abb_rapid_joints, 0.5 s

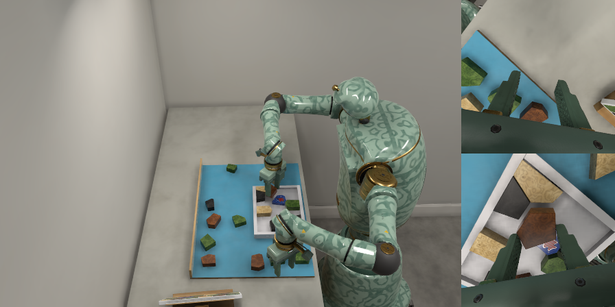R joints 105 8 -91 99 -121 108 98, 426 33 80, 0 0 -100, -65 -76 0, 46. L joints 111 85 -94 114 133 -118 12, 409 438 105, 0 0 -100, 83 56 0, 46. Torso joints 257. Base. Camera 518 1443 1379, 4 -78 -62, -100 -2 -4
T_ROB_R: MoveAbsJ [104.6,7.8,-91.4,99.1,-121.4,107.9,97.7], vmax, fine, tool0;
T_ROB_R: g_MoveTo 45.8;
T_ROB_L: MoveAbsJ [111.3,85.3,-93.6,113.8,133.2,-117.7,12.4], vmax, fine, tool0;
T_ROB_L: g_MoveTo 45.6;
Set_torso [257.2];
Set_base [0.0,0.0,0.0];

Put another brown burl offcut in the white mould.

T_ROB_R: MoveAbsJ [103.1,8.1,-92.2,99.0,-122.4,106.8,98.3], vmax, fine, tool0;
T_ROB_R: g_MoveTo 41.9;
Set_base [0.1,0.0,0.0];
